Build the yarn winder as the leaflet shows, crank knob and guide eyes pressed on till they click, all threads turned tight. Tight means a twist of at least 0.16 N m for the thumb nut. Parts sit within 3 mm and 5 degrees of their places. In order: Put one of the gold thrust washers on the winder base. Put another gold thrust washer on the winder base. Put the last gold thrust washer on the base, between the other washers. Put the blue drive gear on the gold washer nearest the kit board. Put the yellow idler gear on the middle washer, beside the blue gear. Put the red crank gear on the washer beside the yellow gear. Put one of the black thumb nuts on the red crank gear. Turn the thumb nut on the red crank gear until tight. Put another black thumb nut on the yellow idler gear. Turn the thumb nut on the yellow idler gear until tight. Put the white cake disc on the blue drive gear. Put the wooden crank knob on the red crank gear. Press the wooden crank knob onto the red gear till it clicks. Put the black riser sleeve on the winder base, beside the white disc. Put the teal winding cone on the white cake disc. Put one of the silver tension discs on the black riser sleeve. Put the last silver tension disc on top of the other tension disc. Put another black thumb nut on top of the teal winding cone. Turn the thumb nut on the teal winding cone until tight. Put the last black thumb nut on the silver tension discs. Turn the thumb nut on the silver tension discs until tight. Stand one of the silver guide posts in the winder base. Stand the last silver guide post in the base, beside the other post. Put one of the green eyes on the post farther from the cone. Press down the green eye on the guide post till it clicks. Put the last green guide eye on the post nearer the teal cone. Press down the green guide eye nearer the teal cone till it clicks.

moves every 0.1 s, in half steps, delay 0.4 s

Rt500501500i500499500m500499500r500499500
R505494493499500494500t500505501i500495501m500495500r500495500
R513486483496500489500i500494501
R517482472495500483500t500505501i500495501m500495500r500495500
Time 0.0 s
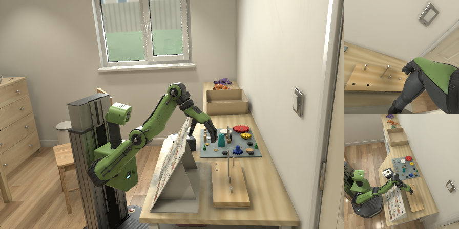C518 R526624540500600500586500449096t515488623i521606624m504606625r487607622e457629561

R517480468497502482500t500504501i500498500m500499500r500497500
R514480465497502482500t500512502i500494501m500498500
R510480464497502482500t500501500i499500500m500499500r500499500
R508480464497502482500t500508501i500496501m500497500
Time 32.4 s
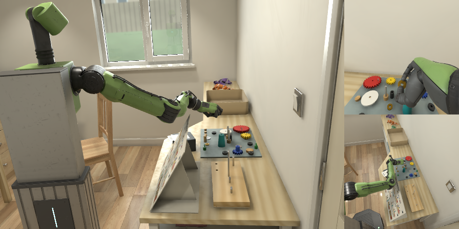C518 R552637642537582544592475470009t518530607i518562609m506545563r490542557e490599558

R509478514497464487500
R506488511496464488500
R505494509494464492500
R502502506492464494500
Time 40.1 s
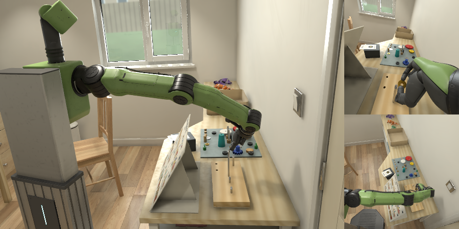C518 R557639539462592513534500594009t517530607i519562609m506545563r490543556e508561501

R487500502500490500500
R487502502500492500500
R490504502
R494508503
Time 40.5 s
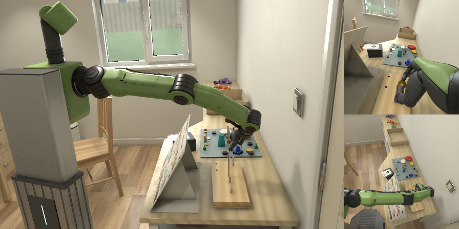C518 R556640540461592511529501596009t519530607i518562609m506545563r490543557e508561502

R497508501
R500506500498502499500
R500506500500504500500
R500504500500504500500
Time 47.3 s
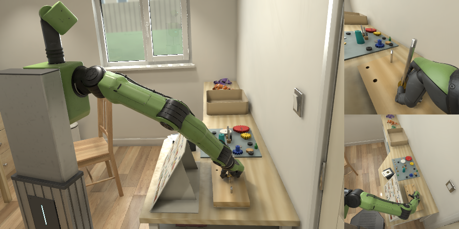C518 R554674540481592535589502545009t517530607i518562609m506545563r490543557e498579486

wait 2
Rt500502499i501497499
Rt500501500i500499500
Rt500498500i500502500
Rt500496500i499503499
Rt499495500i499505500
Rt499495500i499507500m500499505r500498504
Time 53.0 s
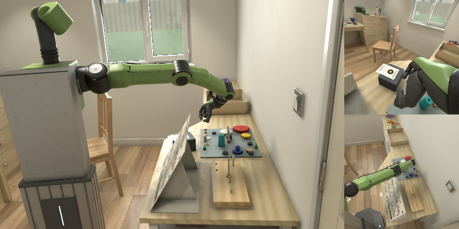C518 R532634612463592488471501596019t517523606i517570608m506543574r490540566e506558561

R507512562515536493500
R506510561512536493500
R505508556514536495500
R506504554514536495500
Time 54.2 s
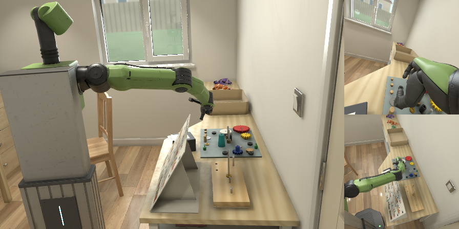C518 R536639650485592537545472585020t517523606i517571608m506543574r490540566e506565555

R494484512512536499500
R493486508512536499500
R494488502512538499500
R494490499510538500500
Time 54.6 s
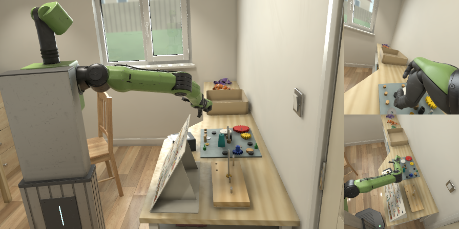C518 R536637656497589546561465571020t517523606i517571608m506543574r490540566e506568554

R495492494510536503500
R496498491506536505500
R497502490505538506500
R497506490503538508500
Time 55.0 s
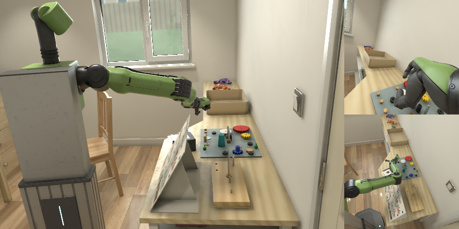C518 R535634658511584553577459550020t517523606i517571608m506543574r490540566e505575552

R497508490503536510500
R499512486501536512500
R501516484500536513500
R502520483500534513500
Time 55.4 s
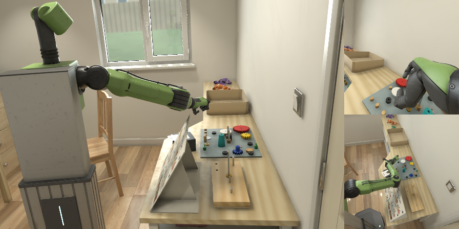C518 R535634656523582552589461522020t517523606i517571608m506543574r490540566e500589553

R505526484499534516500
R507532482498534517500
R507538482498534517500
R508542481498534517500
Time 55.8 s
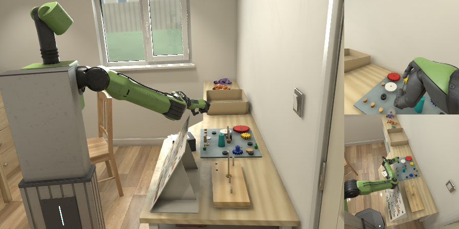C518 R535636653528584547595467502020t517523606i517571608m506543574r490540566e496596556

R509546478498534517500
R507548480496534518500
R506550478495534516500
R505554476495534516500
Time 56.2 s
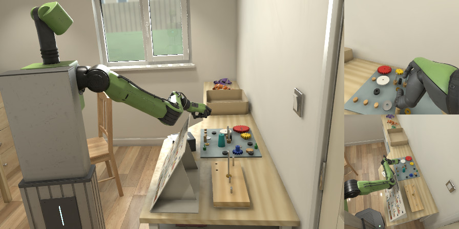C518 R536644649528588538595480476020t517523606i517571608m506543574r490540566e489605564

R505558474495534516500
R505560474495534516500
R503562475497530515500
R501562474497524512500
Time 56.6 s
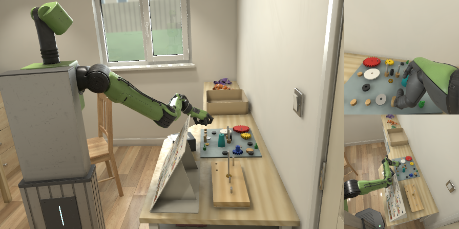C518 R537653645526592530589489457020t517523606i517571608m506543574r490540566e485608569

R501554479
R503542485501504504500
R501524492
hold
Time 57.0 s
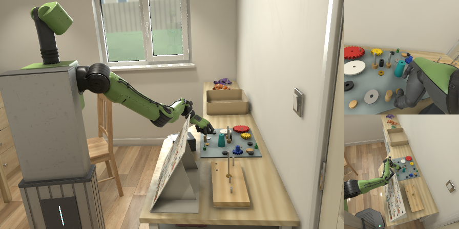C518 R538667639520596521577498436020t517523606i517571608m506543574r490540566e478610579

hold
hold
hold
hold
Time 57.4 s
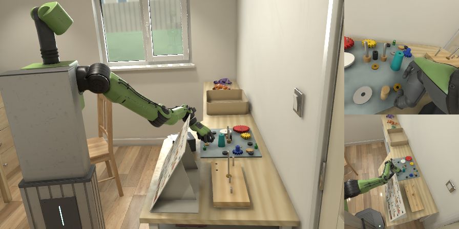C518 R538675637518596520574500433020t517523606i517571608m506543574r490540566e477611579

R502498499
hold
R500498500500500500500
R500500500
hold
R500502500500498500500
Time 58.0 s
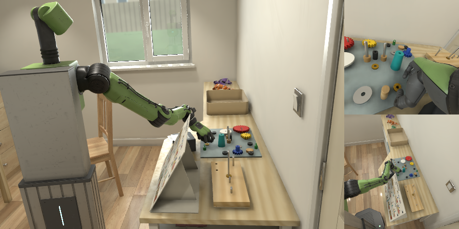C518 R538675636519596520574500433020t517523606i517571608m506543574r490540566e477611579

R501508504500490500500
R502516506500482500500
R505520506500480500500
R505520506500482500500
R504516505500484500500
R500514503500488500500
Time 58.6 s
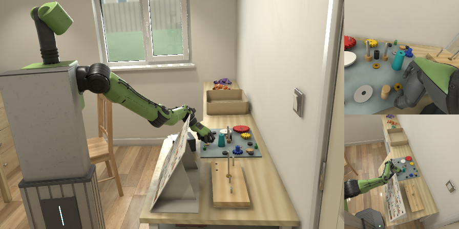C518 R538676637518596521577500436020t517523606i517571608m506543574r490540566e477611579

R500510500500492500500
R499508498
R500504500500498500500
hold
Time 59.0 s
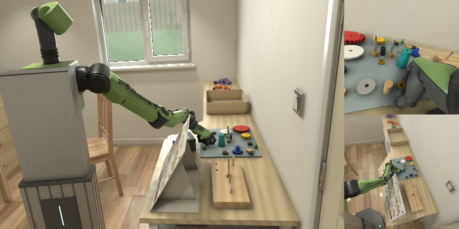C518 R539680638515596523584500446020t517523606i517571608m506543574r490540566e477612578

hold
hold
Rt500505500i500495500
hold
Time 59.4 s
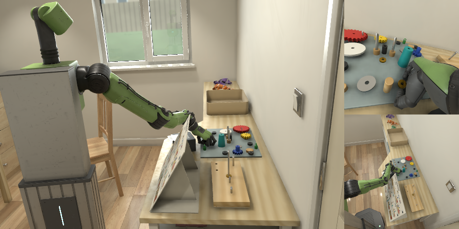C518 R539681638514596523586500449020t517523606i517571608m506543574r490540566e477613577

Rt501504500i501495500
Rt501502500i501495500
Ri501495500
Rt500502500i500495500
Rt500503500i500495500
Rt500499500i500499500
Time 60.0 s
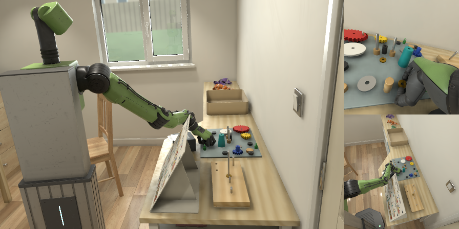C518 R539681638514596523586500449013t517527606i517567608m506543574r490540566e477613577

Rt500503498i501497498m500500499r500500499
Rm500500497r500500497
R500498500t500505498i500496498
R499494498500504500500i501494498m500500497r500500497
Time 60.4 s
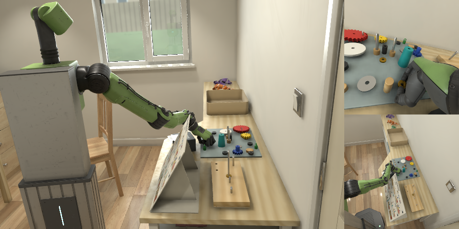C518 R539681638514596523586500449009t517528607i518562608m506543574r490540566e477613577

R500490500500506500500t500504498i501493497m500500497r500500497
R500486500502508499500t500505498i501492497m500500497
R500482500500510500500
R498478501500512500500t500506497i502491496m500500497r500501498
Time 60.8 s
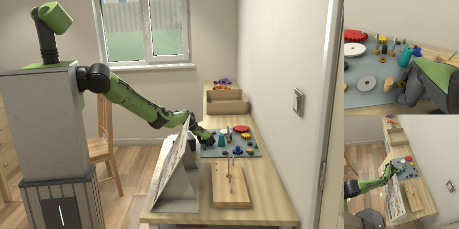C518 R539681638514596523586500449008t518529606i518562608m506543572r490540563e477613577

R498480501500510500500
R498490501500506500500t500508496i502490495m500501498r500501498
hold
Rt500509495i501489494m500501498r500501498
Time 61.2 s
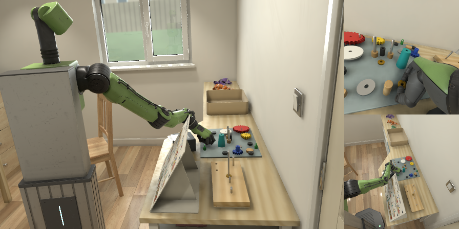C518 R539678638516596523583500444008t518530607i518562609m506543568r490540561e477612578

hold
hold
R491472504496492495500
R484444509492482493500m500500499r500501499
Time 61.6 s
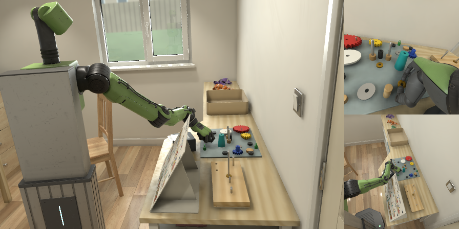C518 R539676638517596522580500440008t518530607i518562609m506544566r490542558e477611579

R484420515493474488500
R491414517496470485500
R497414520498468481500
R504418522499468483500
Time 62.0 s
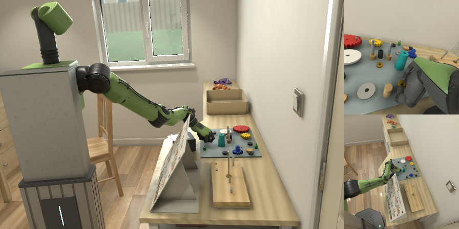C518 R539675638517596521581499441009t518530607i518562609m506545564r490542557e478611578

R507424522501468482500
R510426523503468480500
R513434520504468479500
R515440519504468479500
